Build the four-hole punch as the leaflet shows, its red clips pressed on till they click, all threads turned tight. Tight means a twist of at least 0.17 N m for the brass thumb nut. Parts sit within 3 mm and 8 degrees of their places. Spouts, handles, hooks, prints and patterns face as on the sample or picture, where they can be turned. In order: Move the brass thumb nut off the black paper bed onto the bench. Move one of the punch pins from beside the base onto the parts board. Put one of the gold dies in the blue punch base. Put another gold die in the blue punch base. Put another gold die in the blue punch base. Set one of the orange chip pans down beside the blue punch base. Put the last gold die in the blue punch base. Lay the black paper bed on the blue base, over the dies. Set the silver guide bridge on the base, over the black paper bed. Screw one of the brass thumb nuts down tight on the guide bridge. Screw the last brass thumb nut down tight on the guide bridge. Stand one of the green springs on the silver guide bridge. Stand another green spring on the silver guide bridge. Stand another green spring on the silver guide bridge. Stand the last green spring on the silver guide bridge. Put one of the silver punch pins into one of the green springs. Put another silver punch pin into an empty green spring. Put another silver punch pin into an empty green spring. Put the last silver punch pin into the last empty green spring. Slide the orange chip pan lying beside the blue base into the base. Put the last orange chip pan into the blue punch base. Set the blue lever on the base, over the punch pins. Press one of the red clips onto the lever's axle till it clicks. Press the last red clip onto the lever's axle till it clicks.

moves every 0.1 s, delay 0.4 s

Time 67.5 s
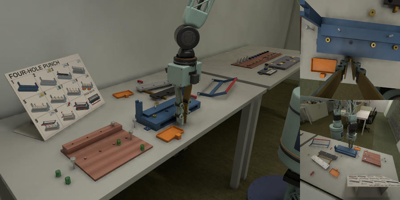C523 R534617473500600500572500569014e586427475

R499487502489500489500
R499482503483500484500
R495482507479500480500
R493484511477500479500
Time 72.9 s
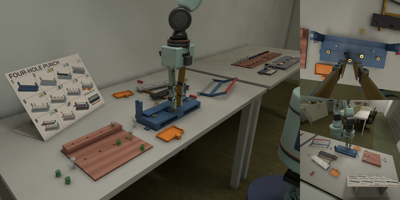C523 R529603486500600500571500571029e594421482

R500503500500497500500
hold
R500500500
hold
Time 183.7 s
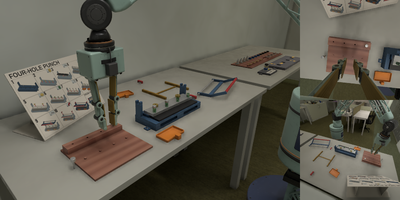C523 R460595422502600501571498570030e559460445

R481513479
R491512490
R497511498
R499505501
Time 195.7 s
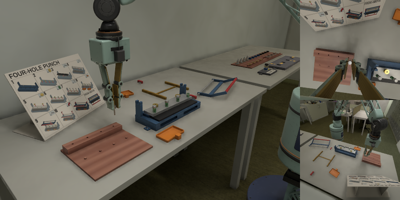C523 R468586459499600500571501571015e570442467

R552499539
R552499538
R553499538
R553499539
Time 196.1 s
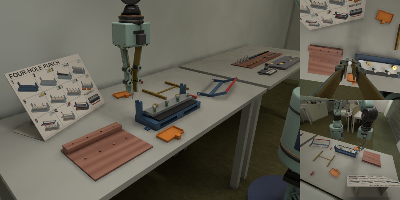C523 R488579473498600499571502571015e586426475

R552499539
R552499538
R553500538
R552501538
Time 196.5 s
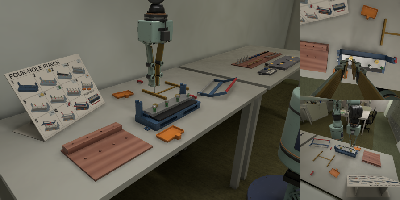C523 R511579489498600499571502571015e600416484

R549506536
R544512532
R529518521
R515520511
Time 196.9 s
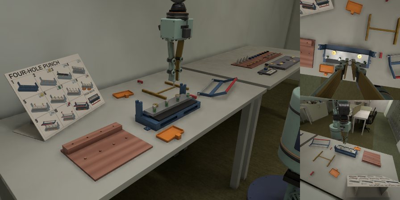C523 R533579505498600499571503571015e614409491

R504517504
R501512501
R500506500
hold
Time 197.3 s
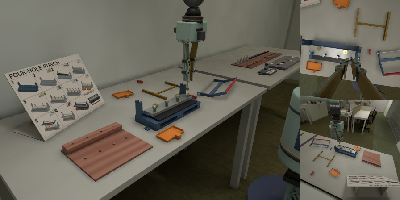C523 R546585514499600499571502571015e617408496

hold
R500505500
R500510500
R500514500
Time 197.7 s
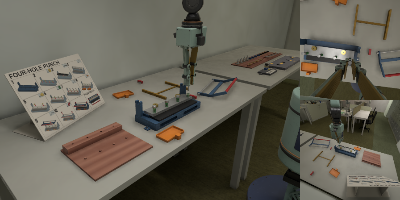C523 R546588514500600500571500571015e614409496

R500515500
R500515500
R500513500
R500510500
R500512500
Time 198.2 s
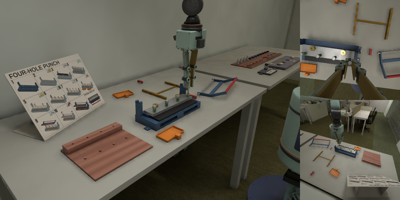C523 R546593514500600500571500571015e610412498

hold
hold
R500505499
hold
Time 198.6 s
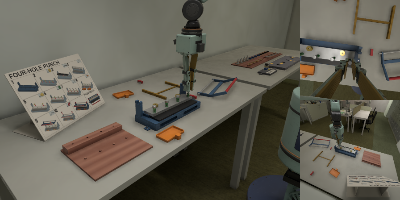C523 R546596514500600500571500571015e608413498

hold
R499504499
R499503498
R500502498
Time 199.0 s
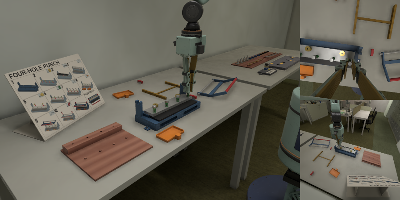C523 R546597514500600500571500571014e607413498

hold
R502499501
R502500502
R501500502
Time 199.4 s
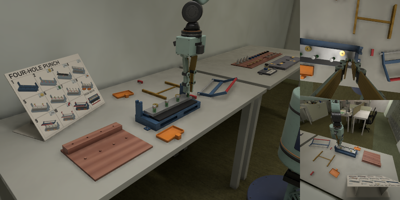C523 R546598514500600500571500571014e607414498

R499500502
hold
R498500500
R498500499
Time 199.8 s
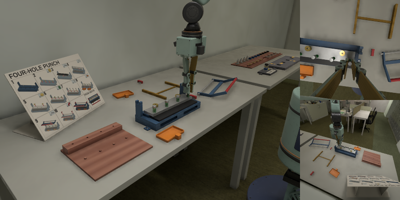C523 R546598514500600499571501571014e607413499

R499500498
R500501499
R501502500
hold
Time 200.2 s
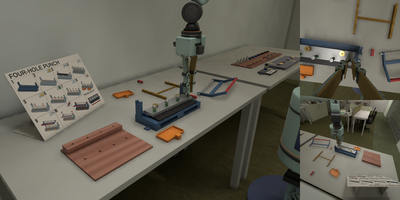C523 R546598514500600500571500571014e607414499

hold
hold
R500502500
R500504500
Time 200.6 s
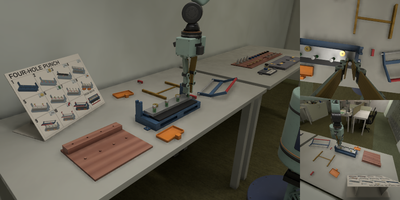C523 R546599514500600500571500571014e607414499

R500505500
R500505500
R500504500
hold
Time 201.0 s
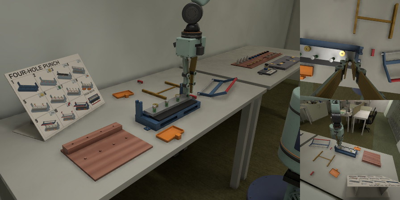C523 R546599514500600500571500571014e606414499

hold
R500500500500501500510
R500500500500502500500
R500499500
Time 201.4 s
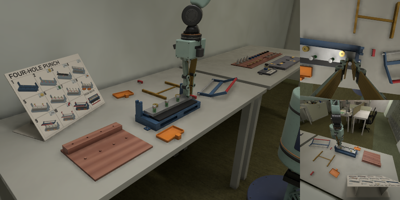C523 R546601514500600500571500571014e605415499

R500497500
R500492500
R500487500
R500484500
R499485498
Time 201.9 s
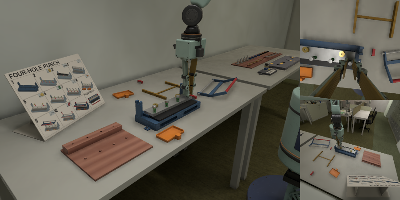C523 R546600514500600500572500569025e605415499

R497487487
R494489472500500500511
R490497456
R487504446
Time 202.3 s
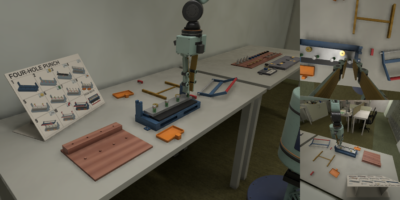C523 R546595514500600500572500569025e610412498

R485510440499499500500
R486512439
R486514438
R486513439498499501500
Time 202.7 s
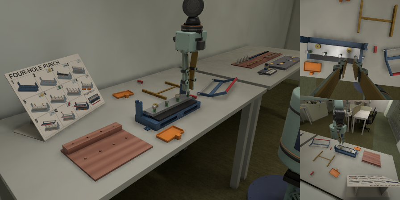C523 R543592500500600501572500569029e609411488

R486513439
R486513439
R487514442497499500500
R488515449
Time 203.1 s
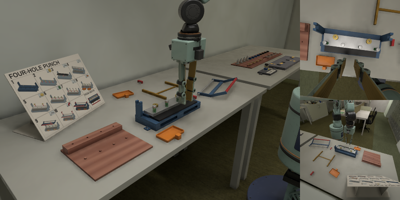C523 R537597475500600502571499570036e602415473

R491515462
R495514476
R497512489
R499510497498500501500
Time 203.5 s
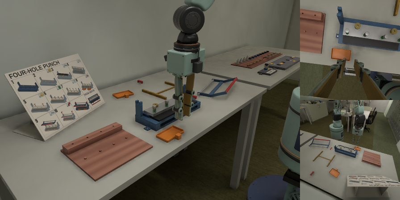C523 R531602450501600502570498571036e595421459

R500506501
hold
hold
hold
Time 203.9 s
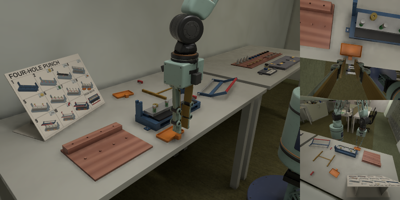C523 R529608441500600501570499571036e591425455

R500504500
R500508500
R500512500
R500514500
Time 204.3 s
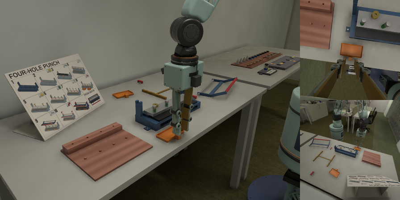C523 R529609441500600500570500571036e591425455

R499514500
R500510500
hold
R500502500
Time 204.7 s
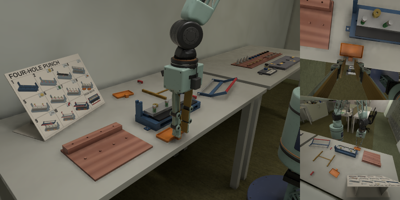C523 R529612441500600500570500571036e587427455

hold
R500500500500500500477
hold
hold
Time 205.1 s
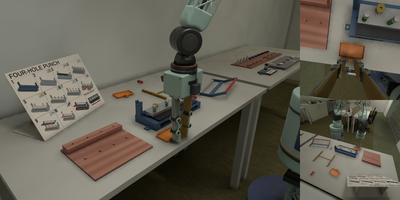C523 R528616441500600500570500571036e586429454

hold
hold
hold
hold
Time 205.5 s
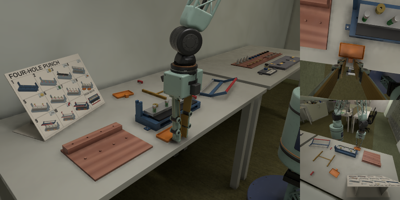C523 R528616441500600500570500571019e586429454

hold
R500495500
R500489501
R502485503
R504485508
R511489522
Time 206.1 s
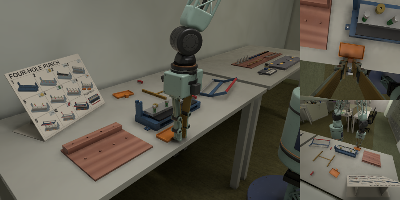C523 R529616441500600500570500571018e586429454

R516494534
R515501532
R511506522
R506511511
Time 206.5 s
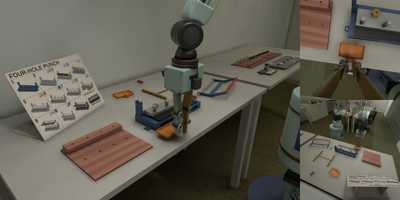C523 R530610444499600500570501571018e591424458

R502510504
R500506500
hold
hold
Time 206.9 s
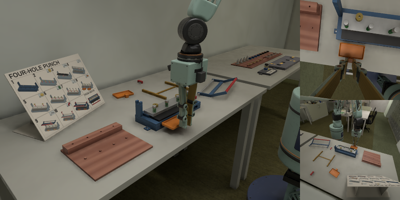C523 R536611455499600498570502571018e591423464

hold
R498501502
R496501503
R495501504
